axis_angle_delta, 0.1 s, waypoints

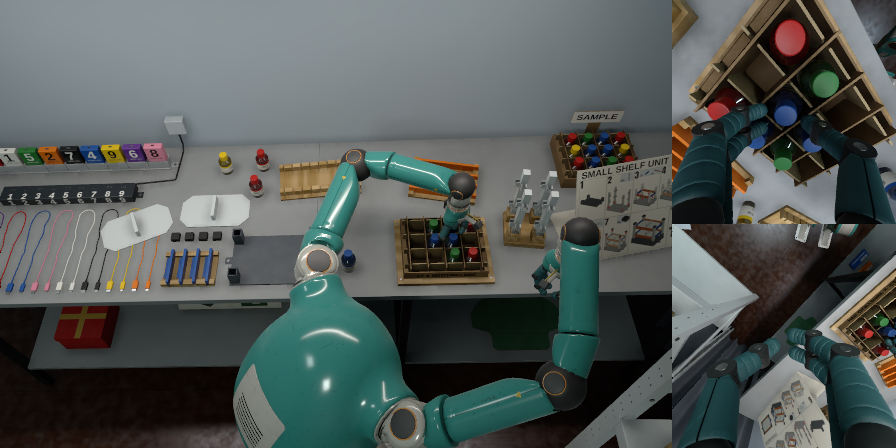R 529 -139 311, -1 -1 -100, -27 96 -1, 8, tips 0 -13 145, 12 11 146, -12 12 146. L 529 214 95, 2 1 -100, -96 -27 -2, 36, tips 0 27 145, 12 -26 147, -12 -26 147. Base. Camera -169 -494 1551, 24 52 -82, 88 -48 -5

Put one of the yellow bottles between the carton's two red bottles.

right position: 0.0 0.0 0.0; rotation: 0.97 0.02 0.23 0.3; gripper: 0.7; thumb: 0.0 0.1 0.0; index: 0.0 -0.1 0.0; middle: 0.0 -0.1 0.0
left position: -0.1 1.2 1.1; rotation: -0.73 0.40 -0.55 0.1; gripper: 3.7; thumb: 0.0 0.0 0.0; index: 0.0 0.0 0.0; middle: 0.0 0.0 0.0
base: 0.0 0.0 0.0
